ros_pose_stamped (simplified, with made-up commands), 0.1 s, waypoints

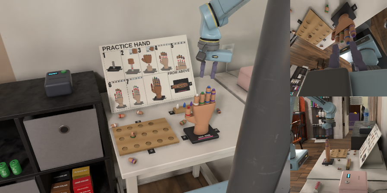R 448 -36 246, -5 9 -99, -49 -87 -6, 24. Base. Camera -216 359 608, 83 -23 -51, -28 -96 -3
pose: {position: {x: 0.4477, y: -0.0358, z: 0.2460}, orientation: {x: -0.967, y: 0.251, z: 0.035, w: 0.038}}
gripper: {position: 0.0241}
base: {forward: 0.0000, left: 0.0000, turn_left: 0.000}

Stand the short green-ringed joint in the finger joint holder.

pose: {position: {x: 0.4515, y: -0.0351, z: 0.2462}, orientation: {x: -0.986, y: 0.156, z: 0.039, w: 0.050}}
base: {forward: 0.0000, left: 0.0005, turn_left: 0.000}
